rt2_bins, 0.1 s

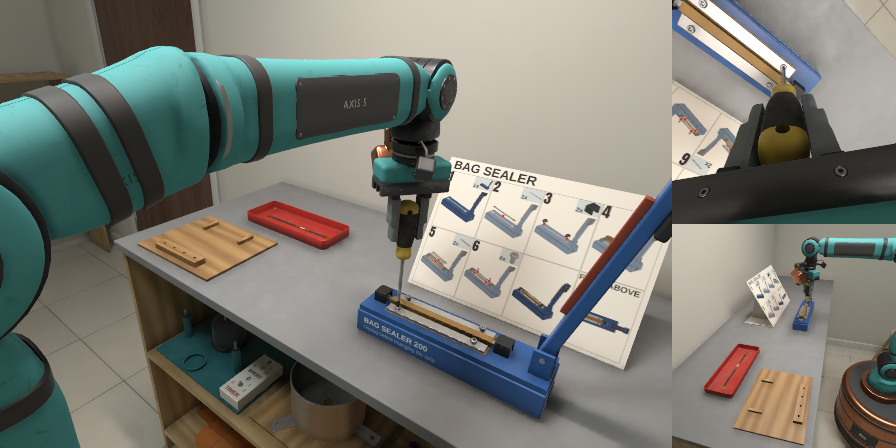R 571 -174 222, -1 0 -100, -57 82 0, 33. Base. Camera -42 -281 518, 85 32 -42, 36 -93 2

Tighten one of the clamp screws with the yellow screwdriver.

0 128 128 128 128 129 87 202 128 128 128
